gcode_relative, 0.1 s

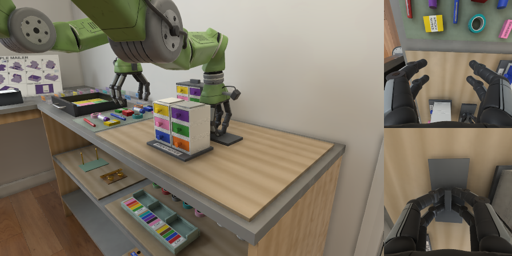R 551 -24 34, 9 0 -100, -100 0 -9, 11, tips 18 -13 147, 18 14 147, -18 14 147, -18 -14 147. L 440 289 110, 0 0 -100, 100 1 0, 82, tips 18 49 147, 18 -49 147, -18 -48 147, -18 49 147. Base. Camera 9 -479 275, 66 69 -32, 72 -70 -2

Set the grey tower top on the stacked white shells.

T1 G91 G1 X-0.2 Y0.0 Z3.7 A0.0 B0.0 C0.0 S0.0
T1 M100 (thumb) 0.0 2.0 -0.8
T1 M100 (index) 0.0 -2.6 -1.2
T1 M100 (middle) 0.0 -3.1 -1.3
T1 M100 (ring) 0.0 3.1 -1.3
T2 G91 G1 X0.0 Y0.0 Z0.0 A0.0 B0.0 C0.0 S81.8
